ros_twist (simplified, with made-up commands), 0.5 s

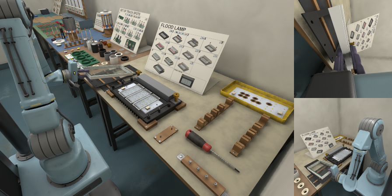R 315 330 77, 97 0 -26, 26 0 97, 17. Base. Camera 99 -479 499, 48 63 -61, 78 -63 -3

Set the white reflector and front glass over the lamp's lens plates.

twist: {linear: {x: 0.005, y: 0.001, z: 0.016}, angular: {x: 0.01, y: 0.06, z: 0.00}}
gripper: {position: 0.000}
cmd_vel: {linear: {x: 0.000, y: 0.000}, angular: {z: 0.000}}
